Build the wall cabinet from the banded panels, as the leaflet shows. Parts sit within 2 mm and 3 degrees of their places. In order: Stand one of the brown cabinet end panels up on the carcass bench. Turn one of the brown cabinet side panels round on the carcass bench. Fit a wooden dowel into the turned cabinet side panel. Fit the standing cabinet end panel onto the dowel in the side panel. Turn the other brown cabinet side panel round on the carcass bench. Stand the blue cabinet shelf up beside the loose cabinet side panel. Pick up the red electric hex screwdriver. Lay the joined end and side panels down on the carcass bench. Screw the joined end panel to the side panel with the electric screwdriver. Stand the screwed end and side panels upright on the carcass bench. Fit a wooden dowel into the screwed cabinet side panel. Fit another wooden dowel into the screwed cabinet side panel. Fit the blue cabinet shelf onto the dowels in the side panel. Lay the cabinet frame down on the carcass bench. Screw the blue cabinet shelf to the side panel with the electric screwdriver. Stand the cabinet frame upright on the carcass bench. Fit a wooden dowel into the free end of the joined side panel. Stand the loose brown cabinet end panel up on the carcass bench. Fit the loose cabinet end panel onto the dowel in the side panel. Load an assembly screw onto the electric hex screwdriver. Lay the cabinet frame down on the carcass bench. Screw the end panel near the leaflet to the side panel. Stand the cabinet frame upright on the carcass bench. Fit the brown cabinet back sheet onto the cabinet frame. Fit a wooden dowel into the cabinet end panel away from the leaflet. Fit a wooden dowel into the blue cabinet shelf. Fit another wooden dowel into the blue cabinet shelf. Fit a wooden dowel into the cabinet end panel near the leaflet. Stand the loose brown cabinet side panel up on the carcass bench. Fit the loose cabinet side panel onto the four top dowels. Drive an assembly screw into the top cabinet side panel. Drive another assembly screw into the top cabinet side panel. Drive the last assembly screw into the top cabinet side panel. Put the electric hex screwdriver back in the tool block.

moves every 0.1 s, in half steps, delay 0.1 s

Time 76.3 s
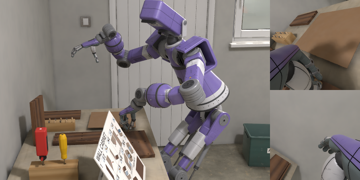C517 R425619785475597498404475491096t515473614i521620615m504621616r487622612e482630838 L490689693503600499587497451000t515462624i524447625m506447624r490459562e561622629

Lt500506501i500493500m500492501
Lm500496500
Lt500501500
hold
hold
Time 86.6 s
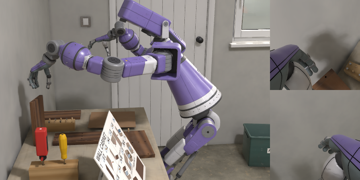C517 R440619835477597510411475538096t515473614i521620615m504621616r487622612e516630854 L385627675501600500595499468045t515483624i521423626m504423625r487422622e474599639

L466536477499490502500
L489536494
L500520500
hold
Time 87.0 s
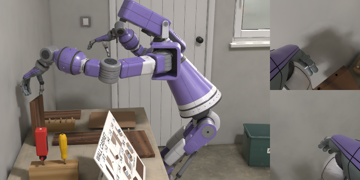C517 R440619835477597510411475538096t515473614i521620615m504621616r487622612e516630854 L379634671501600500597499474045t515483624i521423626m504423625r487422622e471601643

hold
L499502502
hold
hold
L499516502500502500500t500495500i500505500m500505500r500505500e503498497
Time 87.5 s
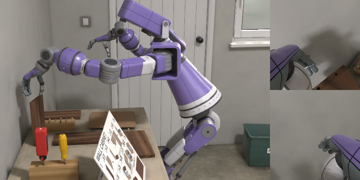C517 R440619835477597510411475538096t515473614i521620615m504621616r487622612e516630854 L379634671500600500597500474045t515483624i521423626m504423625r487422622e471601643

L499536502
L498544499500502500500m500505500r500505500
L498548499t500490498i500506499m500503499r500502500
L500552500t500499500i500501500m500501500
